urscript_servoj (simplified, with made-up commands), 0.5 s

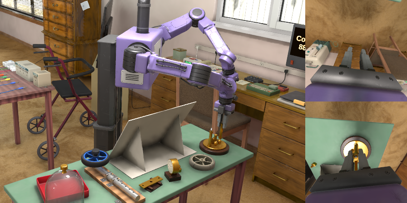R joints 87 11 68 79 67 80 -19, 496 5 123, 1 -1 -100, 91 -41 1, 18. L joints 125 35 38 106 73 71 -88, 528 244 232, 20 23 -95, -76 64 0, 26. Torso joints 832. Base. Camera 408 -1773 884, -15 92 -35, 98 18 6
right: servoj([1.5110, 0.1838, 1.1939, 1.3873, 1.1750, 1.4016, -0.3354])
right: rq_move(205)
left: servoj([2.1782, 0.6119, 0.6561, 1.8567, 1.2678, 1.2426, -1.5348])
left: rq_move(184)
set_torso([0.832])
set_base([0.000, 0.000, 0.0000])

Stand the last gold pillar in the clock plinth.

right: servoj([1.4762, 0.1705, 1.1830, 1.3558, 1.1641, 1.3720, -0.3318])
right: rq_move(255)
left: servoj([2.1782, 0.6133, 0.6552, 1.8562, 1.2682, 1.2422, -1.5367])
set_base([0.000, 0.000, -0.0002])
